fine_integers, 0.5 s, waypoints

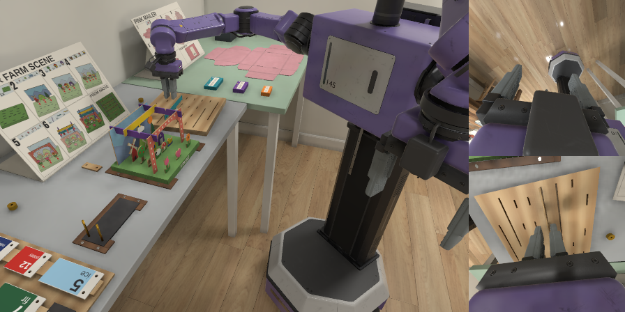R 422 -521 103, 0 1 -100, 68 -73 0, 16. L 459 365 307, 0 0 -100, 0 -100 0, 94. Base. Camera 800 476 595, -44 -67 -59, -84 55 0
42209,-52086,10272,-29185,-11525,-107,1585,45911,36456,30667,-31413,9,3,9400,0,0,0

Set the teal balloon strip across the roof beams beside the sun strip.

41219,-53012,5476,-29156,-11681,28,1585,45963,36541,30613,-31408,11,3,9400,8,1,4
